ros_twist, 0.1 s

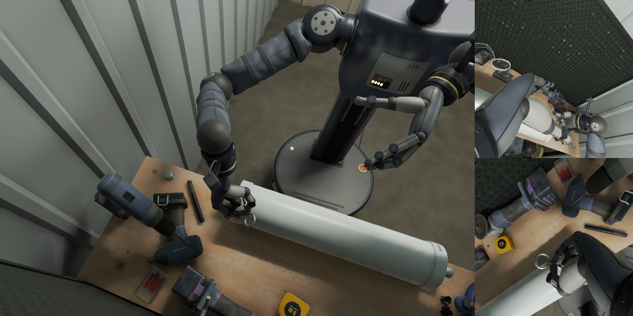R 590 -268 154, 7 80 -59, 45 -56 -70, 0, tips 18 36 106, 19 52 108, 7 44 67, -10 41 59, -22 40 53. L 456 -98 405, 30 -91 -30, -92 -35 15, 96, tips 15 12 123, 21 -106 124, 4 -106 125, -13 -107 122, -28 -104 102. Camera 815 -226 881, -44 -14 -89, -31 95 1

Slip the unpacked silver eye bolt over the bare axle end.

right_twist: {linear: {x: -0.115, y: -0.118, z: 0.012}, angular: {x: 0.42, y: 0.27, z: -0.53}}
right_gripper: {position: 0.000}
right_thumb: {thumb_x: 0.000, thumb_y: 0.000, thumb_z: 0.000}
right_index: {index_x: 0.000, index_y: 0.000, index_z: 0.000}
right_middle: {middle_x: 0.000, middle_y: 0.000, middle_z: 0.000}
right_ring: {ring_x: 0.000, ring_y: 0.000, ring_z: 0.000}
right_little: {little_x: 0.000, little_y: 0.000, little_z: 0.000}
left_twist: {linear: {x: 0.000, y: 0.000, z: 0.000}, angular: {x: 0.00, y: 0.00, z: 0.00}}
left_gripper: {position: 0.096}
left_thumb: {thumb_x: 0.000, thumb_y: 0.000, thumb_z: 0.000}
left_index: {index_x: 0.000, index_y: 0.000, index_z: 0.000}
left_middle: {middle_x: 0.000, middle_y: 0.000, middle_z: 0.000}
left_ring: {ring_x: 0.000, ring_y: 0.000, ring_z: 0.000}
left_little: {little_x: 0.000, little_y: 0.000, little_z: 0.000}
